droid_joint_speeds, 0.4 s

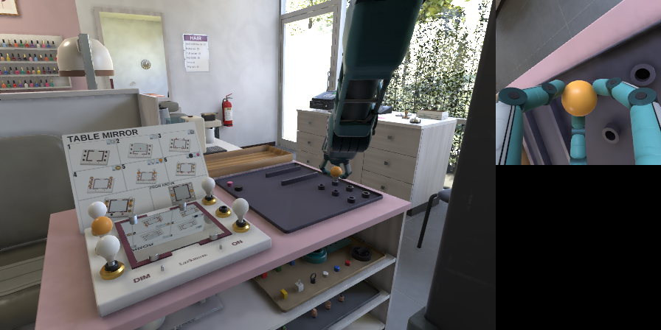R joints 41 34 43 -76 -14 -95, 550 -459 63, 38 -43 -82, -40 72 -57, 40, tips 0 -28 153, 25 15 153, -25 14 153. Torso joints 790. Base. Camera -177 359 427, 82 -48 -30, -51 -86 -2

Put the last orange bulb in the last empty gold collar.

[0.00, -0.03, 0.12, 0.33, -0.03, -0.34, 0.85, 0.000, 0.030, -0.013, -0.037, -0.022, -0.018, 0.034, -0.020, -0.016, 0.000, 0.000, 0.000, 0.000]
